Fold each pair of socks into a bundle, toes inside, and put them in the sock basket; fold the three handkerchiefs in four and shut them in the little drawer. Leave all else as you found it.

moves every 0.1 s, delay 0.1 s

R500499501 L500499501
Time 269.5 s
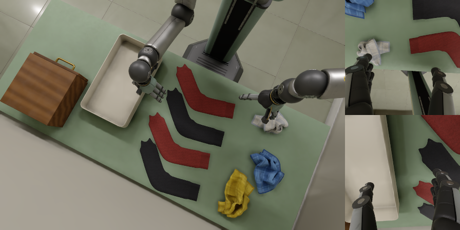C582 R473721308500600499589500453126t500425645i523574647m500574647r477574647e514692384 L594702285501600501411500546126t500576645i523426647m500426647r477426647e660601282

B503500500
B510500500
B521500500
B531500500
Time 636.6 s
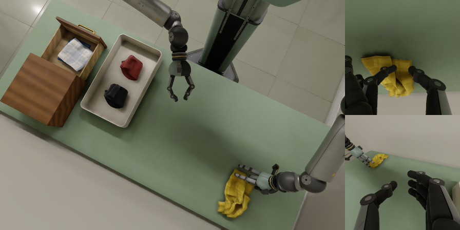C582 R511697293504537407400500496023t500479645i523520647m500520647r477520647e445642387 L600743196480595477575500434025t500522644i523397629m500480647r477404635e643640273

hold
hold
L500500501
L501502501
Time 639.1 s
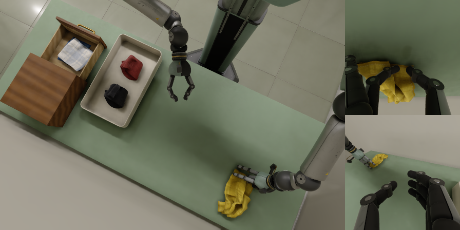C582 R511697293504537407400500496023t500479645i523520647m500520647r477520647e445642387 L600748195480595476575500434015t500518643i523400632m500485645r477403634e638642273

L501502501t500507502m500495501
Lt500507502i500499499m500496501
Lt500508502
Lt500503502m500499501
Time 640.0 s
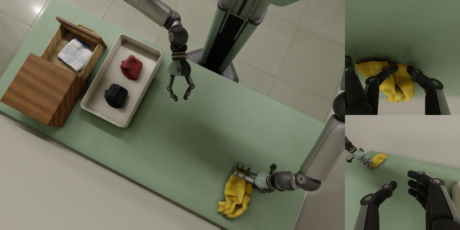C582 R510697293504537407400500496023t500479645i523520647m500520647r477520647e445642387 L600748195480595476575499434016t500518645i523397629m500484647r477398629e638641273

Lm500505500
Lt500495500m500505500
Lt500495500m500505500
Lt500495500m500505500
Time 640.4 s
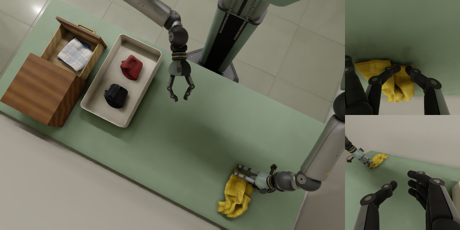C582 R511697293504537407400500496023t500479645i523520647m500520647r477520647e445642387 L600748195480595476575499434007t500515645i523397629m500489647r477398629e638641273

Lt500495500m500505500
Lt500495500m500505500
Lt500495500m500506500
Lt500495500m500506500
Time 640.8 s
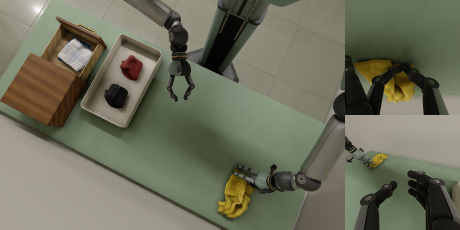C582 R511697293504537407400500496023t500479645i523520647m500520647r477520647e445642387 L600748195480595476575499434000t500511645i523397629m500495647r477398629e638641273

Lt500494500
Lt500494499
Lt500493499
Lt500492499
Lt500488494i500502502m500518490r500501501
Lt500478487i500506505m500532478r500503503
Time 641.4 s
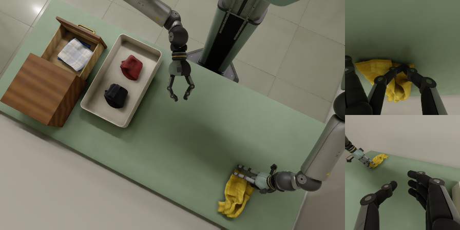C582 R511697294504537407400500496023t500479645i523520647m500520647r477520647e445642387 L601748195480595476575499434000t500509647i523397629m500496648r477398629e638641273

Lt500470480m500542466r500505504
Lt500471482i500506505m500542467r500506505
Li500506505r500506505
Li500506505m500541468r500506505
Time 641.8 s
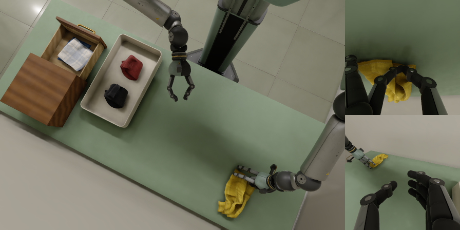C582 R510697293504537407400500496023t500479645i523520647m500520647r477520647e445642387 L600748195480595476575499434000t500507645i523404634m500497647r477403633e638641273

Li500507505r500507505
Lr500507504
Lr500507504
Li500502501r500507504
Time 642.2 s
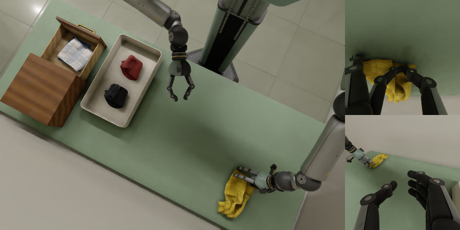C582 R510697293504537407400500496023t500479645i523520647m500520647r477520647e445642387 L600748195480595476575500434000t500507645i523411640m500497647r477411639e638641273

Li500502501r500507504
Li500503501r500507504
Li500504502r500507503
L500503503i500504502
